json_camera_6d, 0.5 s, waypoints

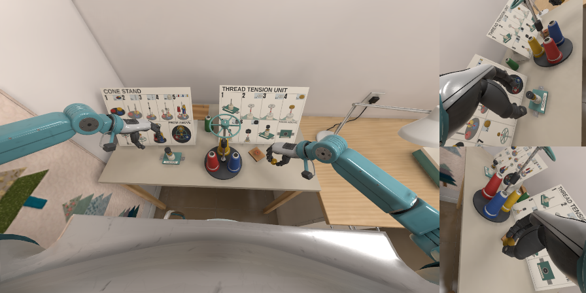R 233 61 621, 1 55 84, -71 -59 39, 19, tips 16 30 125, 24 63 125, 7 64 126. L -282 -21 592, 0 55 83, -68 61 -40, 52, tips 15 -13 125, 23 -80 126, 6 -81 125. Base. Head 3 56. Camera 1533, 0 -55 -83
{"right": {"position": [0.233, 0.061, 0.621], "rotation": [-0.703, 0.597, -0.387, -0.711, -0.585, 0.389], "gripper": 0.019, "thumb": [0.016, 0.030, 0.125], "index": [0.024, 0.063, 0.125], "middle": [0.007, 0.064, 0.126]}, "left": {"position": [-0.282, -0.021, 0.592], "rotation": [0.731, 0.570, -0.376, -0.683, 0.610, -0.403], "gripper": 0.052, "thumb": [0.015, -0.013, 0.125], "index": [0.023, -0.080, 0.126], "middle": [0.006, -0.081, 0.125]}, "base": [0.000, 0.000, 0.000], "head": [0.050, 0.986]}

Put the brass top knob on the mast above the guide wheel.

{"right": {"position": [0.187, -0.032, 0.553], "rotation": [-0.407, 0.759, -0.508, -0.914, -0.342, 0.221], "gripper": 0.004, "thumb": [0.016, 0.041, 0.121], "index": [0.023, 0.059, 0.124], "middle": [0.006, 0.058, 0.123]}, "left": {"position": [-0.282, -0.021, 0.592], "rotation": [0.731, 0.570, -0.376, -0.683, 0.610, -0.402], "gripper": 0.052, "thumb": [0.015, -0.013, 0.124], "index": [0.023, -0.080, 0.126], "middle": [0.006, -0.081, 0.125]}, "base": [0.000, 0.000, 0.000], "head": [0.050, 0.986]}
